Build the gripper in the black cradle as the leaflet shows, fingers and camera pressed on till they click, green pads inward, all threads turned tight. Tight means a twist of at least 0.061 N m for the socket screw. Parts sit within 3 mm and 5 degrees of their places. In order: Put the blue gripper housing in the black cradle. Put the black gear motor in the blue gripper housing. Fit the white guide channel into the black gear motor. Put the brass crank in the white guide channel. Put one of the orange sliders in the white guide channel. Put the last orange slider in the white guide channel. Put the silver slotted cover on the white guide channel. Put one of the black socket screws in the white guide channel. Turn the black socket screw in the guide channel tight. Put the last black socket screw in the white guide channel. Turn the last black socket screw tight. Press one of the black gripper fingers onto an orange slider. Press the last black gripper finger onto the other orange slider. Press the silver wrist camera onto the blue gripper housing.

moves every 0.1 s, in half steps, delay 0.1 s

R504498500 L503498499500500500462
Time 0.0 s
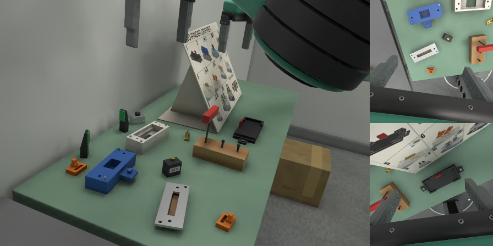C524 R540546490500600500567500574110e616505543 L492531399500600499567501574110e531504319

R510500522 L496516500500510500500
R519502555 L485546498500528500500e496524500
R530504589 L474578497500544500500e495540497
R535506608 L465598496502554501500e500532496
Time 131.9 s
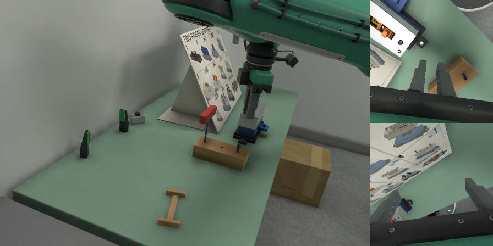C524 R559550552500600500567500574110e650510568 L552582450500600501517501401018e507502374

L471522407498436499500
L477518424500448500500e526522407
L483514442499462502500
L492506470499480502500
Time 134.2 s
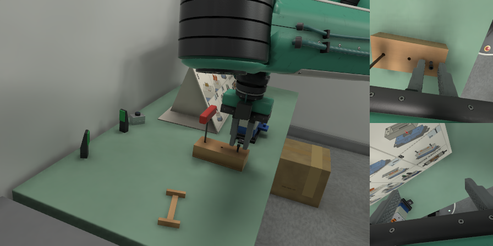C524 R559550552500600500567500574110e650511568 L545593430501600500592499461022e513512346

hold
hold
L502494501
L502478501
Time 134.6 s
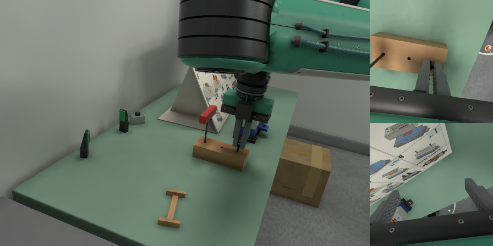C524 R559550552500600500567500574110e650511568 L545592429500600499592500461007e513512346

L502458501
L503446499
L503444502501498498500
L508442514501484498500
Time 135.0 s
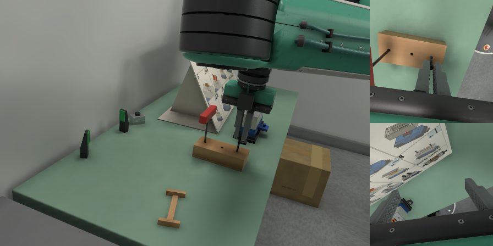C524 R559550552500600500567500574110e650511568 L545586430500600500592500461007e514510345

L514438531500466500500e490464538
L523434560499446502500e479448576
L531436582500434500500e478442603
L536438597500430500500
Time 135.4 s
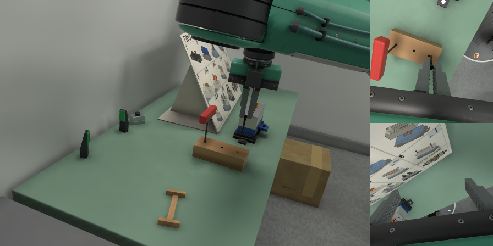C524 R559550552500600500567500574110e650511568 L547573436500600500599500483007e512503351

L538446603500428500500
L539460604500428500500
L540474606503428499500e508458627
L540492611503426499500e514466628
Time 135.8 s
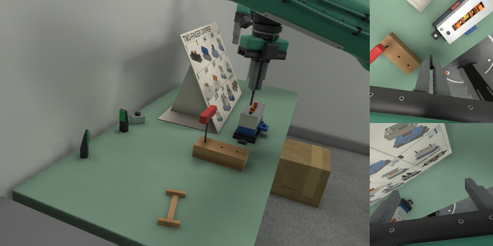C524 R559550552500600500567500574110e650511568 L554563457500600499594501534007e510491378

L540508611502426501500e518478626
L537524607502428501500e523492624
L534534598502434501500e526502612
L523542569502448501500
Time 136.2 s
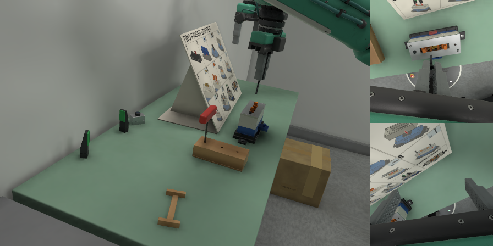C524 R559550552500600500567500574110e650510568 L562564480500600499563501577007e514486405

L514544540502462501500
L505530515503478499500
hold
hold
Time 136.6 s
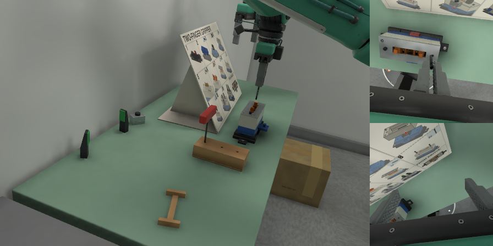C524 R559550552500600500567500574110e650511568 L566572491500600499539501592007e517488417

hold
hold
L504502500
L509504501
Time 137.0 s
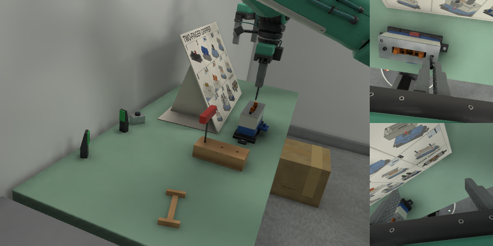C524 R559550552500600500567500574110e650511568 L566572491501600500538500592007e516488417

L512504500
L510504499
L507504500
L504506498
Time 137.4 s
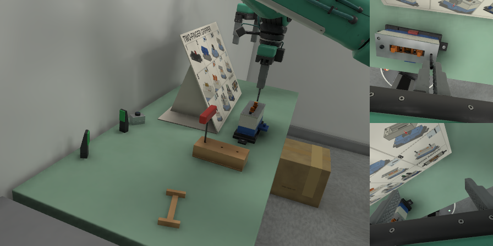C524 R559550552500600500567500574110e650511568 L567573491501600500538500592007e517489418

L501504498
L501504498
L501502498
L499500497
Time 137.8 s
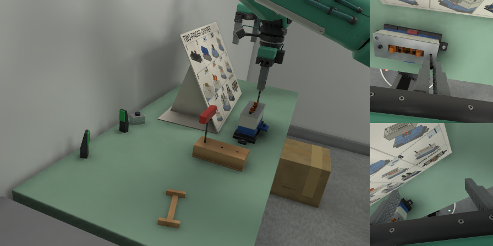C524 R559550552500600500567500574110e650511568 L568574491501600500538500592007e517489419

L499500497
L500500500
L502500501
L503498499
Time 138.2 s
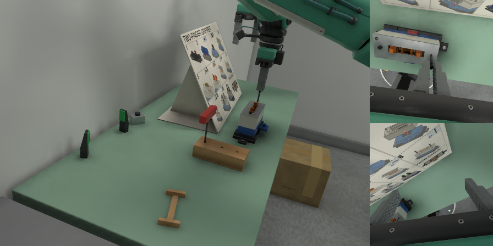C524 R559550552500600500567500574110e650511568 L567575491501600500538500592007e517490419

L504500498
L502500497
hold
L499500497
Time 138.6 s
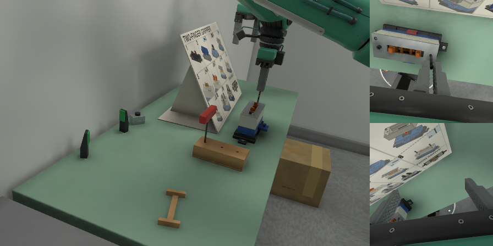C524 R559550552500600500567500574110e650511568 L568575491501600500538500592007e517490419

L501504498
L501508498
L501510498
L499510497
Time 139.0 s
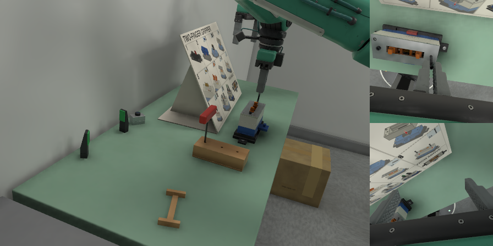C524 R559550552500600500567500574110e650511568 L568576491501600500538500592007e516490419

L501510498
L501510498
L501512498
L501512498
